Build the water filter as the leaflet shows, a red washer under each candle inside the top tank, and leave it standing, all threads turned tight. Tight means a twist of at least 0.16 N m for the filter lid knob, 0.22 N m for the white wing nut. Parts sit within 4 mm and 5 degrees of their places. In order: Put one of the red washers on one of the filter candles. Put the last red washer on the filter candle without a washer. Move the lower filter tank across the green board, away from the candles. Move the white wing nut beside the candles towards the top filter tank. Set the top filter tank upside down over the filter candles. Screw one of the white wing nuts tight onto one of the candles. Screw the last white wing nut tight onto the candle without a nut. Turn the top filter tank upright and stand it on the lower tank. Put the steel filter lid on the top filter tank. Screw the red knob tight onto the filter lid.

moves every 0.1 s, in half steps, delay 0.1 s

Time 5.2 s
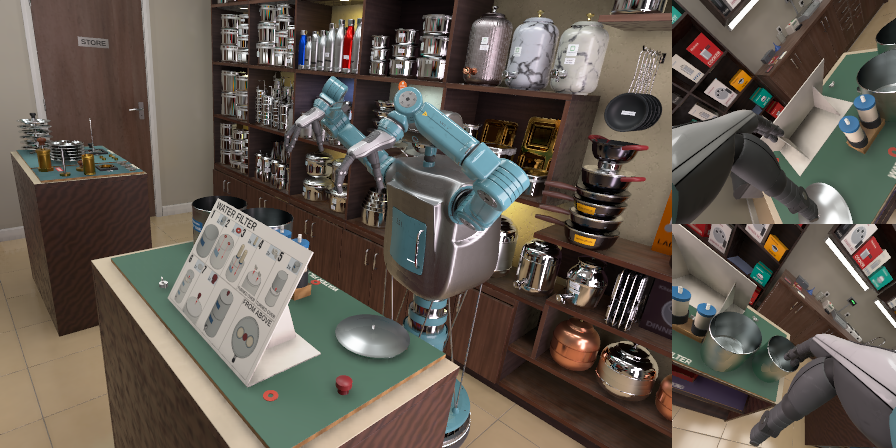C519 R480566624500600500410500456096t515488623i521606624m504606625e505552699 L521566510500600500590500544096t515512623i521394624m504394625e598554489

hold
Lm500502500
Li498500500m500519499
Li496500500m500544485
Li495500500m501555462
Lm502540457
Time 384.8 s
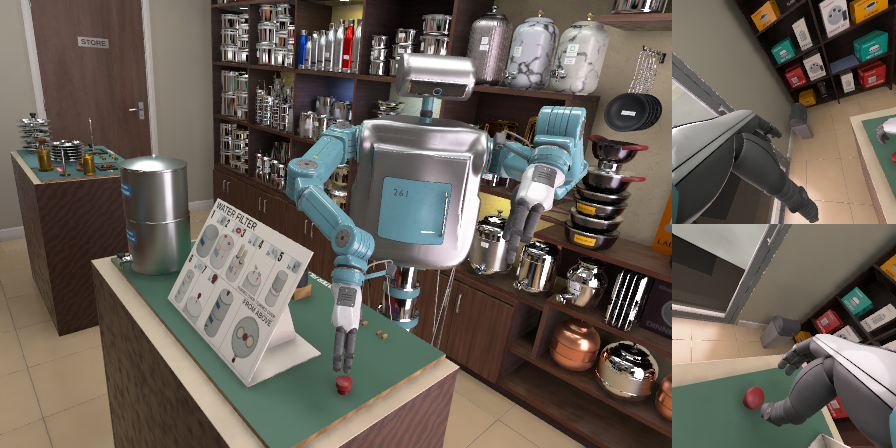C519 R515632432500600500483500401055t515511624i524582625m506582625e487567520 L577562418482598503531503595072t515513623i515394624m506456575e630546494

R502504501
R503530504
R504556505
R504566505
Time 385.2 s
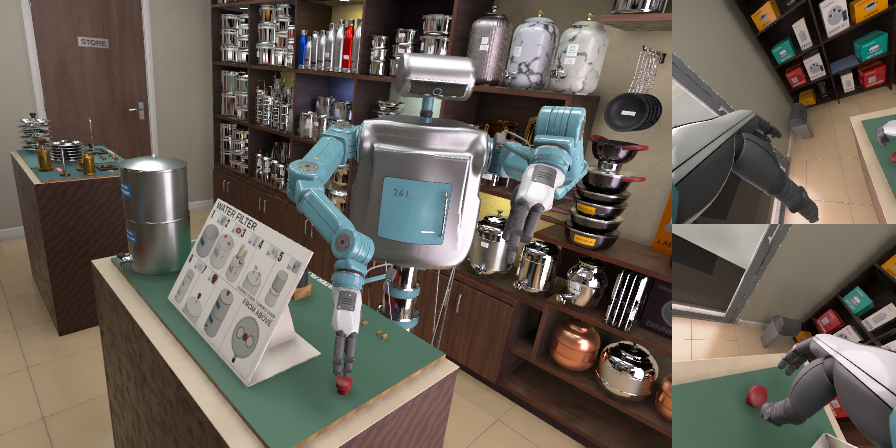C519 R516636433500600500483500401056t515511624i524582625m506582625e487569520 L577562418482598503531503595072t515513623i515394624m506456575e630546494

R504558505
R503544504
R502528501
R500514500
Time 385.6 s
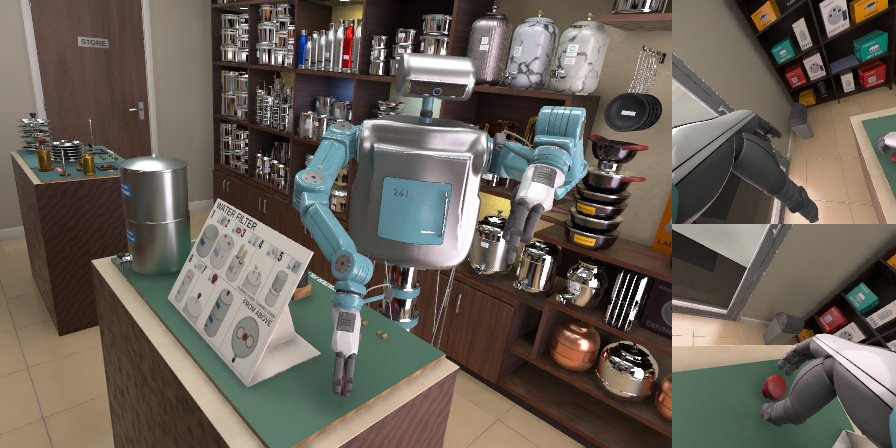C519 R516647433500600500483500401056t515511624i524582625m506582625e491575521 L577562417482598503531503595072t515513623i515394624m506456575e630546494

hold
hold
hold
Rt500506500i500495500m500495500
hold
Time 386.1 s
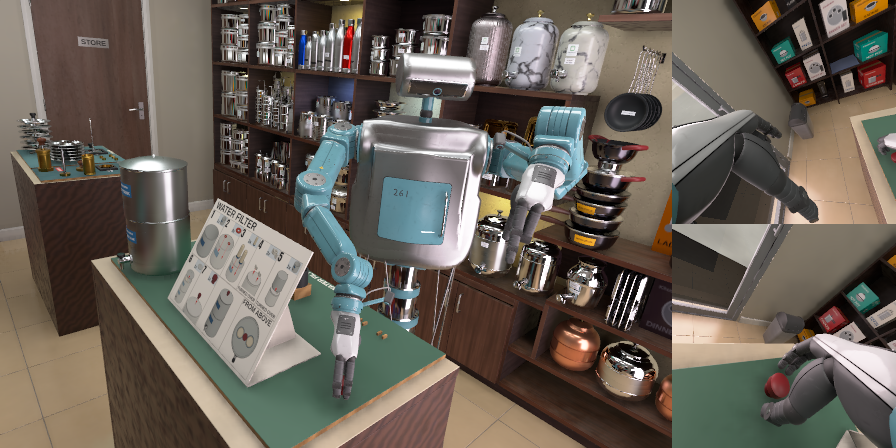C519 R516648433500600500483500401055t515512624i524582625m506582625e492576521 L577562417482598503531503595072t515513623i515394624m506456575e630546494

Rt500506500i500495500m500495500
Rt500504500i500495500m500495500
Rt500503500i500495500m500495500
Rt500503500i500495500m500495500
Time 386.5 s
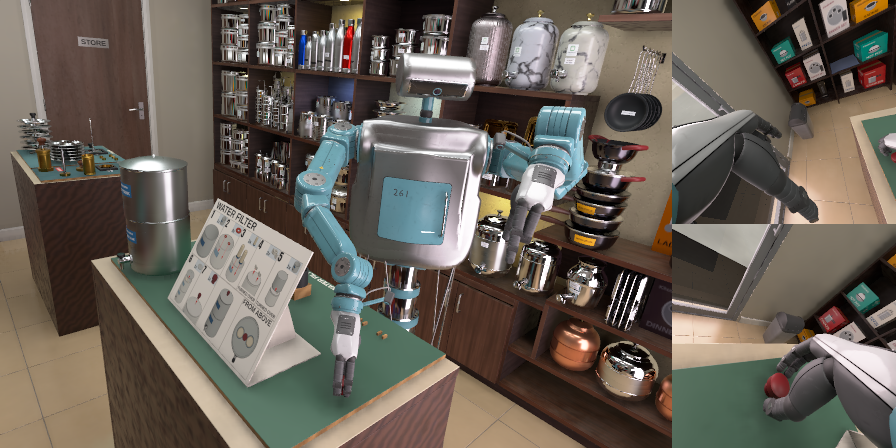C519 R516648433500600500483500401041t515518624i524575625m506575625e492576521 L577562417482598503531503595072t515513623i515394624m506456575e630546494

Rt500503500i500495500m500495500
Rt500503500i500495500m500495500
Rt500504500i500495500m500495500
Ri500495500m500495500
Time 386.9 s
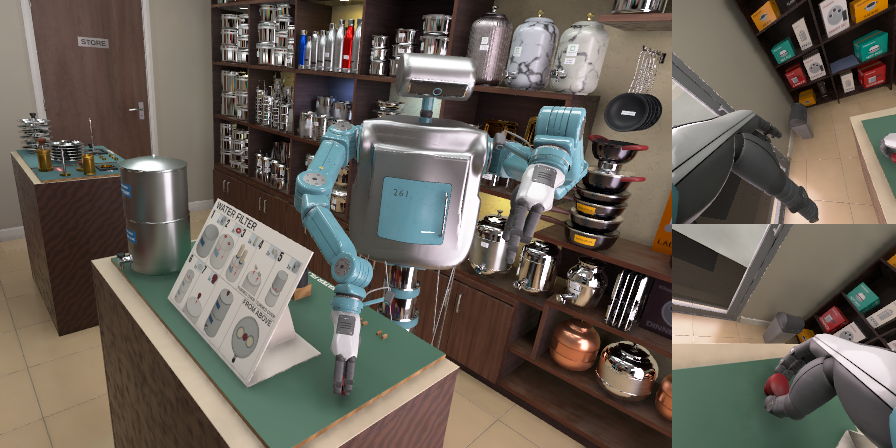C519 R516648433500600500483500401032t515522624i524568625m506569625e492576521 L577562417482598503531503595072t515513623i515394624m506456575e630546494

Rt500499500i500495500m500495500
Rt500503499i500499499m500499499
Rt501510498i499498499m500497498
Rt501517497i499496499m500496498
